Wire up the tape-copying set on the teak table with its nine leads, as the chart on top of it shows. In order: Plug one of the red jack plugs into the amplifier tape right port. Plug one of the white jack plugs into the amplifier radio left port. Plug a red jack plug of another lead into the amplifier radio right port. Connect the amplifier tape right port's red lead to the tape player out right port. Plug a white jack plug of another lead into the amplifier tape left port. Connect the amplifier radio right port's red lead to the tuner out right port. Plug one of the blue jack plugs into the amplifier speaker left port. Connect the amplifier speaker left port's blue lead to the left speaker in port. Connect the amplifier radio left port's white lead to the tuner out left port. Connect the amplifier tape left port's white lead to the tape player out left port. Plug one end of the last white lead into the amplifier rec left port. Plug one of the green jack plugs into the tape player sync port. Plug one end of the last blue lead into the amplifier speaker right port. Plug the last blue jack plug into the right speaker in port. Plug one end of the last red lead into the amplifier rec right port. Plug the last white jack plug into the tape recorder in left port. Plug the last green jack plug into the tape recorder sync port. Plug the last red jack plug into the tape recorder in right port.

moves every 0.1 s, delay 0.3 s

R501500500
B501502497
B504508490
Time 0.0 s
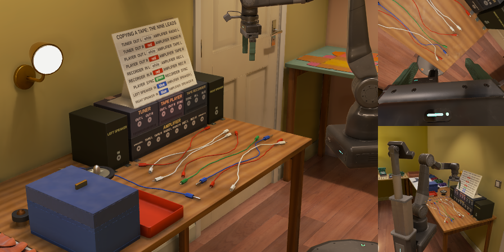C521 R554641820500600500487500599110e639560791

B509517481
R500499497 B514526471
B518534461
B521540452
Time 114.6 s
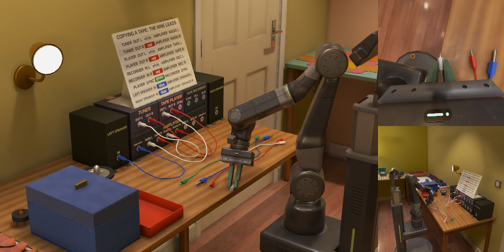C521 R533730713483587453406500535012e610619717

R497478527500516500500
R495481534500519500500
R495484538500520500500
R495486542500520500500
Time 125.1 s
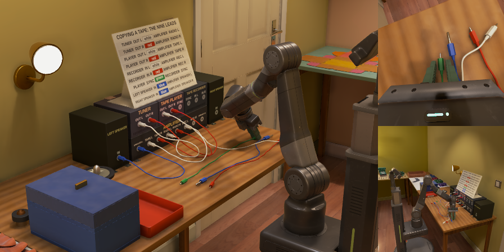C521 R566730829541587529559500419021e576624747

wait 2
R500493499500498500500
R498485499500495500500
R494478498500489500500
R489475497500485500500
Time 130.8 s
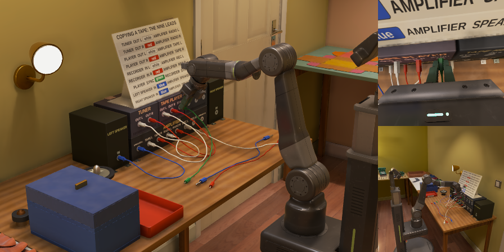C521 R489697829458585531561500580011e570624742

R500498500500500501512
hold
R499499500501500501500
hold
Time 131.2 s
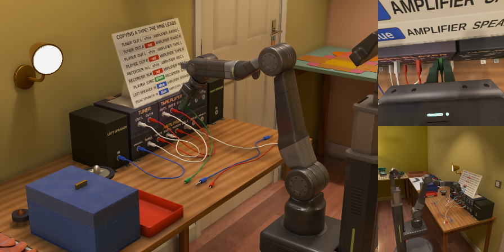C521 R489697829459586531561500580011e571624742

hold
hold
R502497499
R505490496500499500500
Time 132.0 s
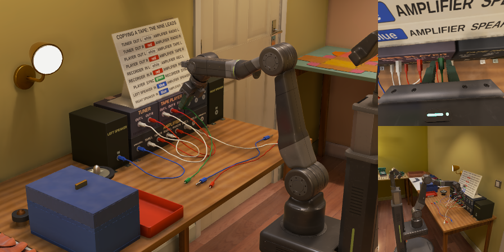C521 R490694828458585531560500580023e572624741

R510495462500482500500
R509500460500482500500
R508503458500481500500
R508507458499481499500
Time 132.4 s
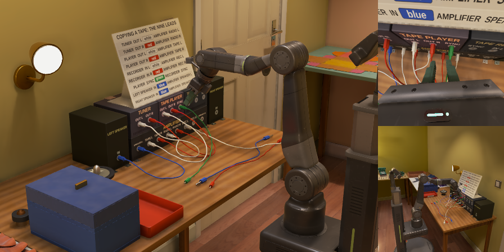C521 R494688816453585521541500591023e580621734

R508509458499482499500
R507511457500482500500
R507513456500481500500
R507514457500481499500
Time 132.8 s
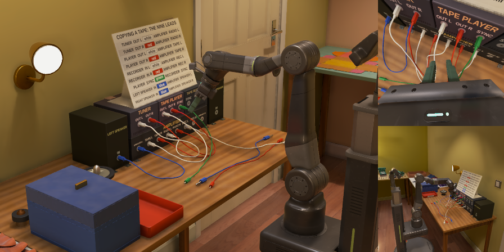C521 R498691799449586508515500599023e587619727

R507515457500481499500
R508517456499482500500
R508518456499482500500
R508519456500481499500
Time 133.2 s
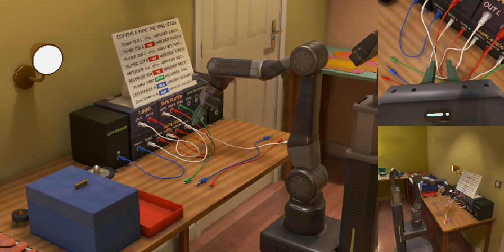C521 R500695782449586496491500600023e594618722

R508519456500481499500
R509520456500481500500
R509520457500482500500
R510520458500482499500
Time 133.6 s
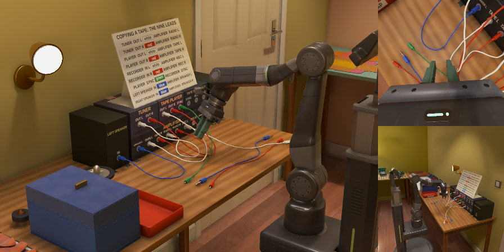C521 R504704761453586481461500592023e598618719

R509520460499482499500
R508521463499482500500
R507521468500483500500
R505517477500486500500
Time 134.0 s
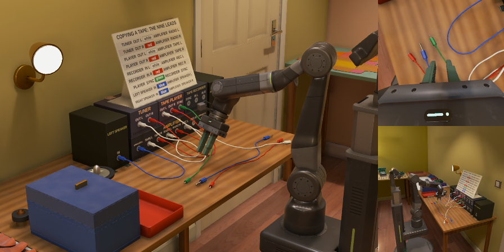C521 R507713743461587469438500578023e601618718

R502513487500491500500
R500507495500496500500
hold
R501500500
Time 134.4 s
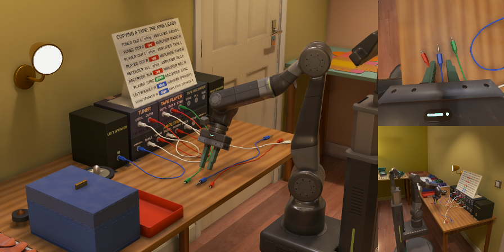C521 R510721731469587461422500562023e598618719

hold
R500501500
R498507497500499500500
R496515495
R495518494
R496516494
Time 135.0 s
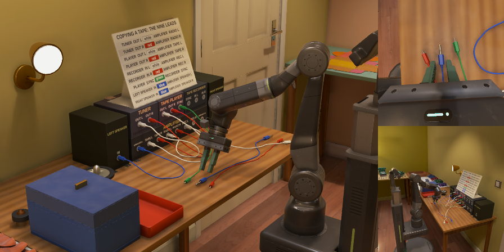C521 R510722730469587460421500561023e596618719

R498509496
R500503499
hold
R501499500500500500477
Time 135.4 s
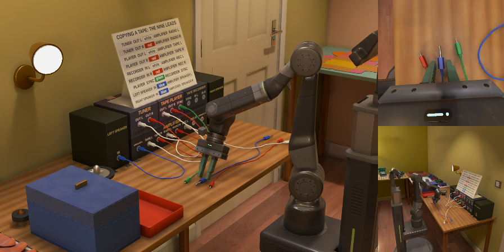C521 R508729728470587460420500560023e591618721

hold
R500500500
hold
hold
hold
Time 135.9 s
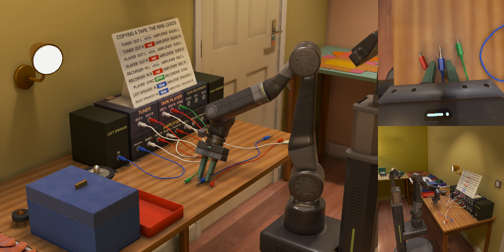C521 R508730727470587460420500560023e590618721

R501498501
R502490504500502500500
R504481508500505500500
R510476521500510500500
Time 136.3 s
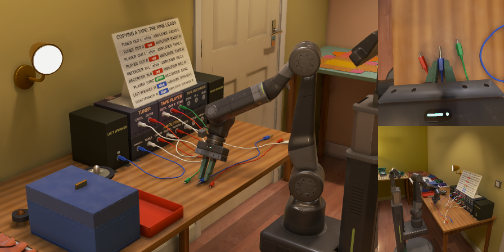C521 R508730727470587460420500560014e590618721

R515476536500515500500
R518478545500517500500
R519481547500518500500
R520484549500518499500
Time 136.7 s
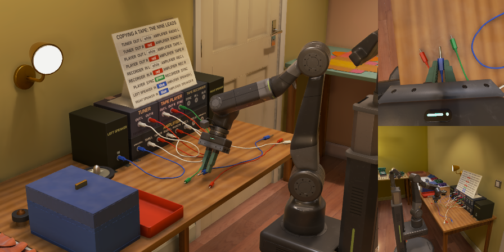C521 R510723732467587463425500566013e597618719

R519486550500518499500
R518487551500518500500
R516488552501519500500
R515489552501519499500
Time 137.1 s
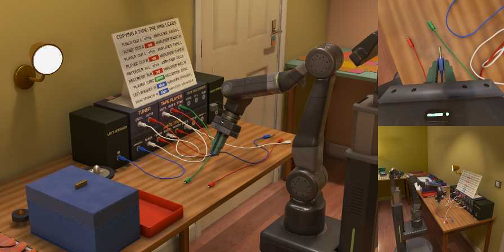C521 R519714754458586473447501585013e604618715

R513491553500519499500
R511493555500519500500
R509495555501520500500
R506498555501520500500
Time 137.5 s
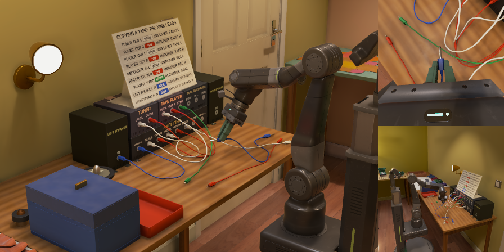C521 R526709776452587486472501596013e603618714

R504500555501519500500
R502502556500519500500
R500504556500519500500
R497508555501519499500
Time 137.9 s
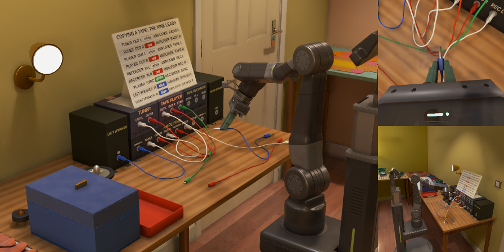C521 R529707799450586500501501600013e596618721

R495510554501518499500
R492513553501518500500
R490515552501518500500
R487518549501517500500
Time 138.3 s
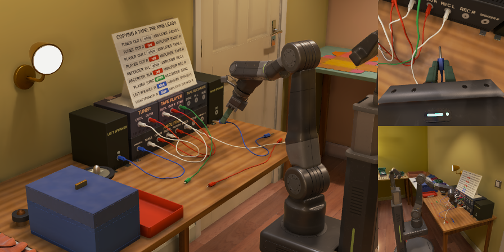C521 R529710823452587513528501596013e589619734

R485519544501516500500
R485516533501513500500
R488512520501509501500
R493506508500505501500
